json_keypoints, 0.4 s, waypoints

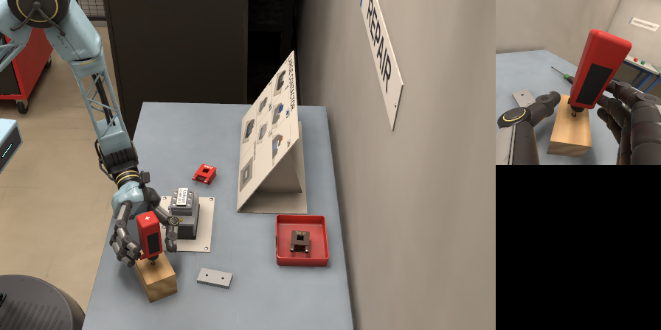R 642 -91 119, 52 -81 -26, -78 -58 25, 64, tips 0 -45 176, 30 49 178, 0 42 178, -30 49 178. Base. Camera 998 -977 1186, -11 75 -66, 99 16 1
{"arm": {"points": [578.6, 6.1, 150.3, 674.0, -66.6, 108.3, 609.0, -115.4, 128.9], "thumb": [0.0, -45.1, 175.9], "index": [30.3, 49.2, 177.8], "middle": [0.0, 42.1, 178.0], "ring": [-30.3, 49.4, 178.4]}, "base": [0.0, 0.0, 0.000]}

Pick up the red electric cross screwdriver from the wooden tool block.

{"arm": {"points": [566.9, -4.4, 192.6, 671.4, -68.6, 159.4, 606.1, -120.8, 160.3], "thumb": [0.0, -44.6, 175.9], "middle": [0.0, 42.2, 177.9], "ring": [-30.3, 49.7, 178.5]}}
